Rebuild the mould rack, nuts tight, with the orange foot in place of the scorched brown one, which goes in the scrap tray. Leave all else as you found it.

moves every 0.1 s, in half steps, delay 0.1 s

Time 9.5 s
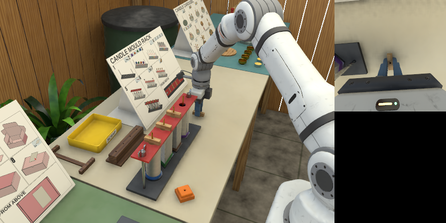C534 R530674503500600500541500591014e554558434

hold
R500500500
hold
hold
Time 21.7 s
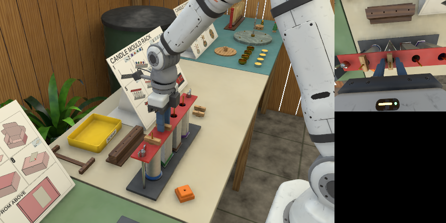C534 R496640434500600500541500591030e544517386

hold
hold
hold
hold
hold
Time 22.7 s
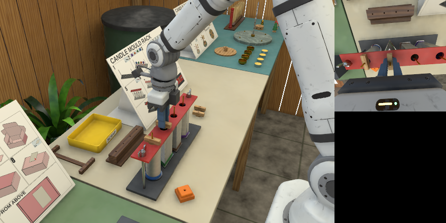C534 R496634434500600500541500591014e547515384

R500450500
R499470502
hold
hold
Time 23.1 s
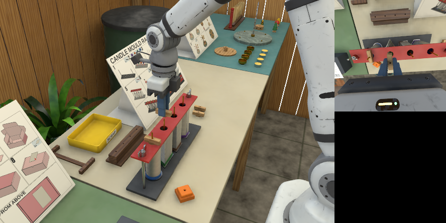C534 R496627434500600500541500591014e549513381

hold
hold
R504482512
R507466531
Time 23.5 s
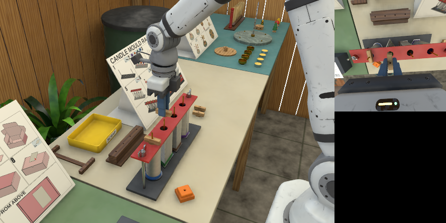C534 R496626435500600500541500591014e550513382

R514468560
R521484585
R526498600
R527502602
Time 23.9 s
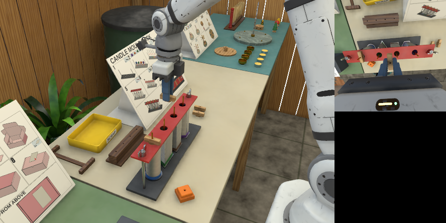C534 R500621451500600499541501591014e551516389

R525506601
R525510601
R525514601
R524518599
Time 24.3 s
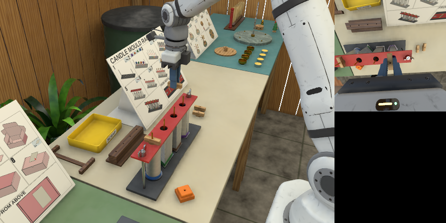C534 R506623474500600499541501591014e550524403

R525524597
R525530597
R524538594
R522546592
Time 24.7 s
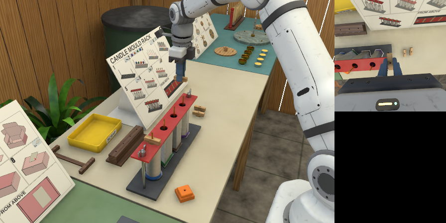C534 R511630495500600499541501591014e549537417

R521556585
R518564577
R515574567
R513584557
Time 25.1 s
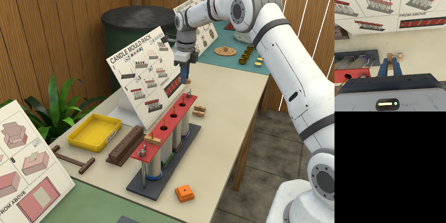C534 R515643512500600499541501591014e549555431

R512594544
R508598532
R503596519
R502590510
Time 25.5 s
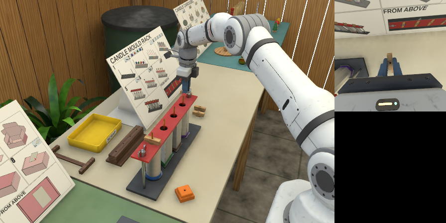C534 R517664519500600499541501591014e549572438

R500566504
R499540502
R500518500
R501506498
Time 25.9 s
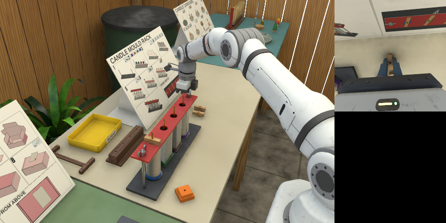C534 R518674520500600500541500591014e548578440

hold
hold
R501504498498500499514
R501504498498500499511
hold
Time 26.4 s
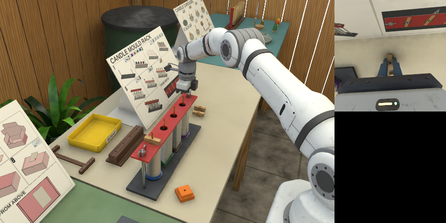C534 R518674520500600500541500591014e548579440

hold
hold
hold
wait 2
R499466497
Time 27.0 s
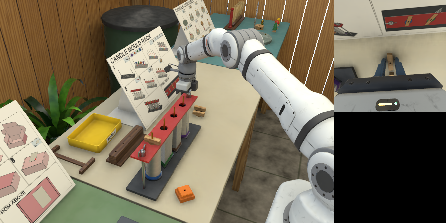C534 R518674520500600500541500591025e548579440

R498432495500500500505
R496406483
R493400471
R486402455
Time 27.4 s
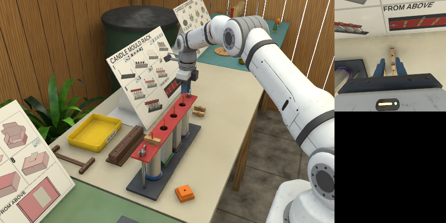C534 R517657516500600500541500591030e549564436

R483410441500500500500
R480420429
R477430419
R474444411
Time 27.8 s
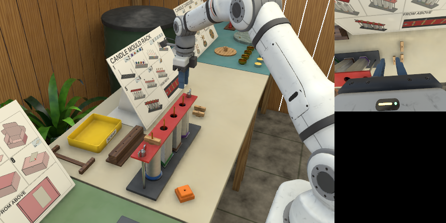C534 R513641504500600500541500591030e549549427

R475454405
R472464400
R471470399
R471476397
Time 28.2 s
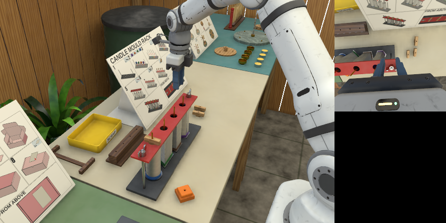C534 R506630480500600500541500591030e548529408

R471482397
R470488394
R470492394
R470494394
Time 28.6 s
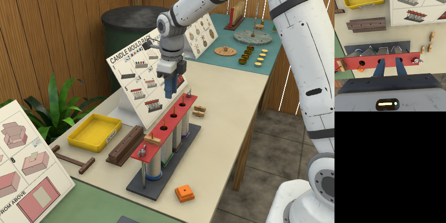C534 R500628457500600500541500591030e548520394

R470496394
R470496394
R471496397
R471496397500500500500
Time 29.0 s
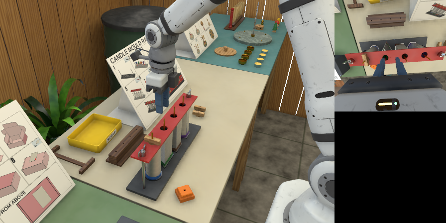C534 R494627437500600500541500591030e548515385

R472498402
R480508424
R487518453
R494514478
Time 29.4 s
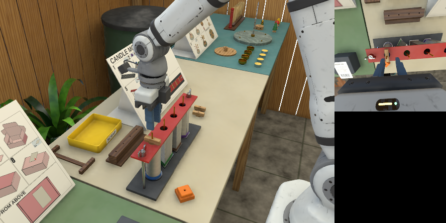C534 R488628417500600501541499591030e547512375

hold
R500500500
R499500502
hold
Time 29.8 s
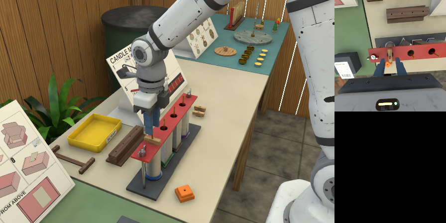C534 R488629417500600500541500591030e547512374

hold
R500522500
R500544500
R498548499
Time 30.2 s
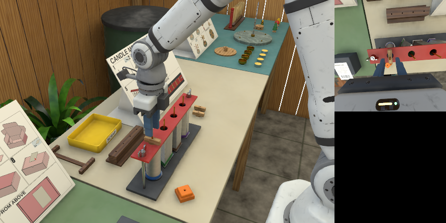C534 R488634417500600500541500591030e544513376

R498540499
R501524498
R502512501
hold
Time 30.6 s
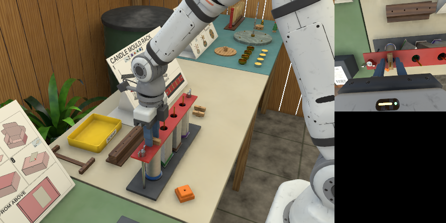C534 R488640416500600500541500591030e541515378

R500500500
R500500500500500500470
hold
R500500500
hold
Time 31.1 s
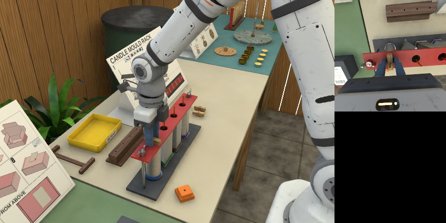C534 R488640417500600500541500591020e541516378

hold
hold
hold
hold
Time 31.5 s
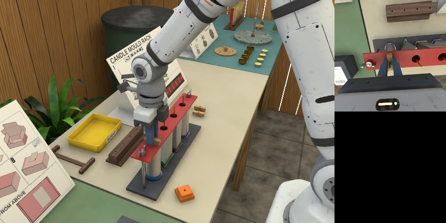C534 R488640417500600500541500591014e541516378

R500472500
R500446500
R501440498
R500450500
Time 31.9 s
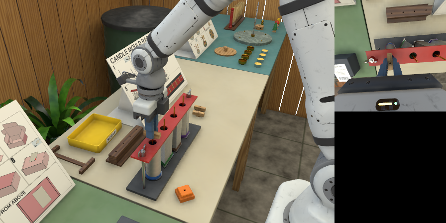C534 R488632416500600500541500591014e544514376

R499470502
hold
hold
hold
R491486501500506500500
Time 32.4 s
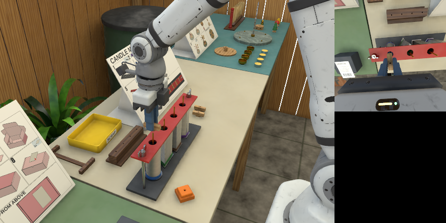C534 R488627417500600500541500591014e548512374

R480478502500514500500
R455494503500526500500
R435520505500540500500
R421544508500546500500
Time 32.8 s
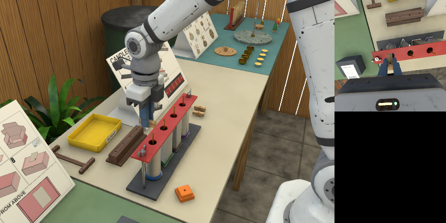C534 R481625417500600500554500584014e542514376

R421556508500548500500
R423564507502548501500
R429572505501544503500
R437580506501538503500
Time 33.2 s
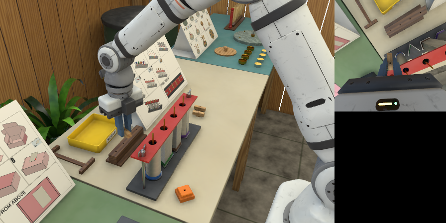C534 R464638419501600500580499559014e526526382

R448584506501534503500
R457590504500526500500
R469594502500520500500
R480594502501512503500
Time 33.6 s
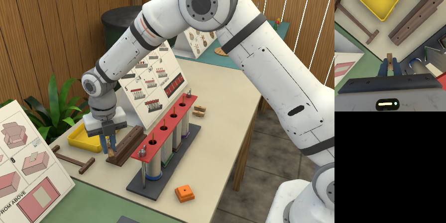C534 R453657420501600500592499539014e514540387

R488584502501506503500
R496562498
R500538500
R502518501
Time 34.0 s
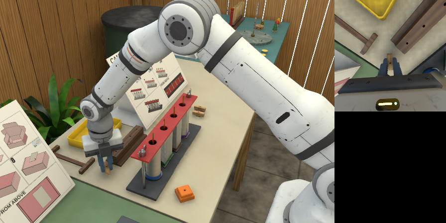C534 R451673420500600500594500535014e508548390

hold
R500502500
hold
R500502500500500500514
R500502500500500500511
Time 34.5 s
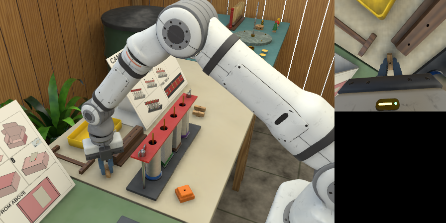C534 R451674420500600500594500535014e508549390

hold
hold
hold
hold
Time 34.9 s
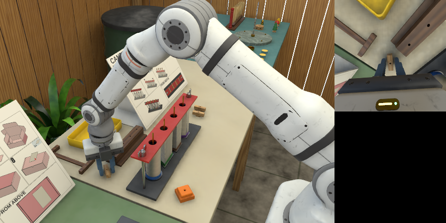C534 R451674420500600500594500535025e508549390

hold
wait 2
R503470499
R503438497500498500524
R509414495500494500500
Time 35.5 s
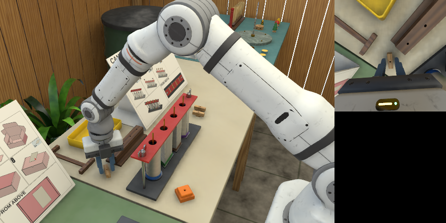C534 R451668420500600500593500536025e510544388

R516406492500488500500
R525404487500482500500
R534408482501476498500
R543414475499468497500
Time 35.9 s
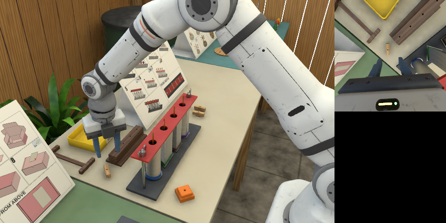C534 R457648417499600501588500548049e521531383

R554422470498460499500
R567432465500452500500
R573444461500448500500
R573458459498446499500
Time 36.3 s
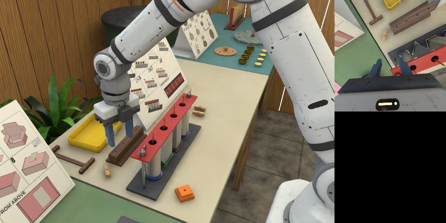C534 R470633409499600501567500575049e535517374

R568474461499448497500
R551494471499462497500
R528510484498478499500
R511512494
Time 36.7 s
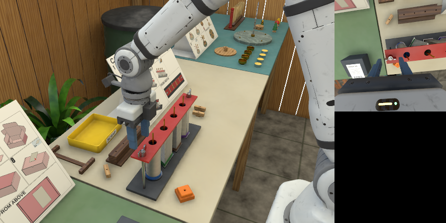C534 R481630403499600500542500591049e544512370

R503506499501498498500
hold
R500500500500500500500
hold
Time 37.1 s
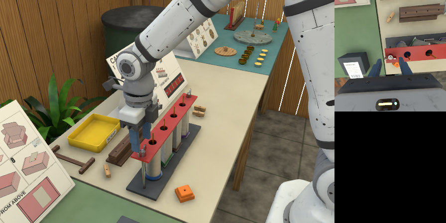C534 R481631403500600500541500591049e544512370

hold
R500516500
R500532500
R500538500
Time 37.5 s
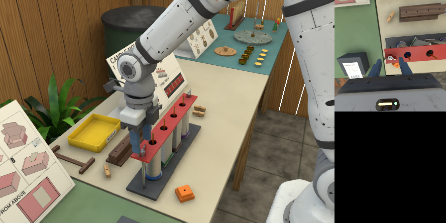C534 R482634403500600500541500591049e542513371

R500530500
R501520498
R500510500
hold
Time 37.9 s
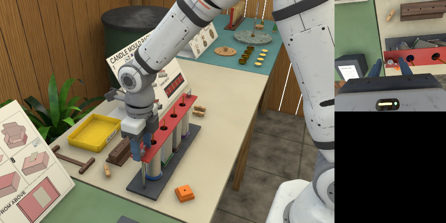C534 R481639403500600500541500591049e539515372

hold
R501500498500500500460
R500500500500500500460
R500500500500500500460
R500500500500500500460
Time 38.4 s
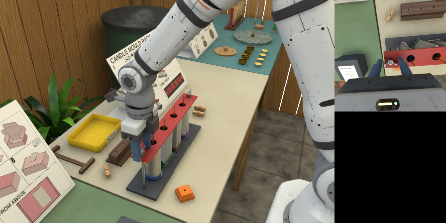C534 R482639403500600500541500591040e539515372

R501500498500500500490
R500500500500500500490
R500500500500492500490
R500500500500456500500
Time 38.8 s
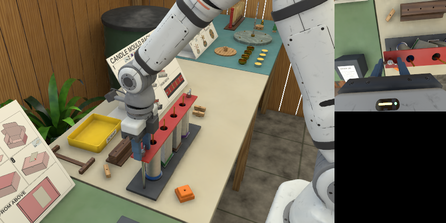C534 R482639403500600500540500592039e539515372

R500500500500414500500
R500500500498394499500
R500500500498392499500
R500500500498392499500
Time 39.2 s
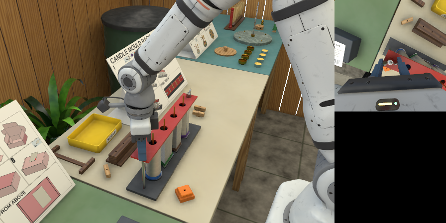C534 R482639403500600500470500595039e539515372

R500500500497400501515
R500500500498438499510
R500500500498478499500
hold
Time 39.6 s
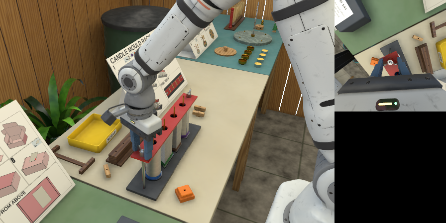C534 R481639403500600500429500570048e539515372

R502500501500500500500
hold
hold
hold
R511494511
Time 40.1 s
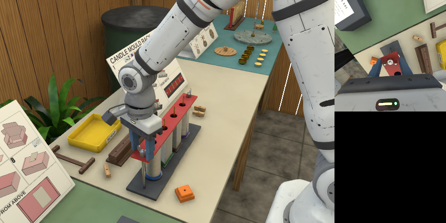C534 R482639403500600500429500570049e539515372

R522488520
R527488507
R520492484
R488496467500502500500
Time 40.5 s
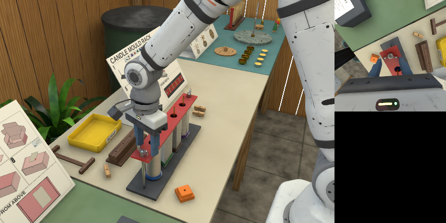C534 R486637405500600500429500570049e543513371

R460498460500504500500
R470498448500506500500
R503498441500506500500
R541498463500506500500
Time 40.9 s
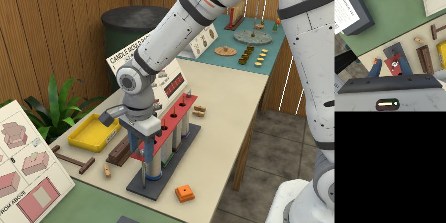C534 R481637395500600500432500573049e542512367

R561500495498504499500
R553500533498504499500
R533500555498506499500
R494500556500508500500
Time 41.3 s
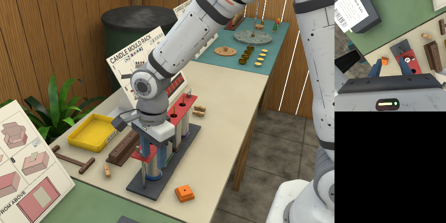C534 R492637396500600500434500575049e548510368

R458500539500506500500
R438500502500506500500
R439500470502506501500
R465498444502506501500
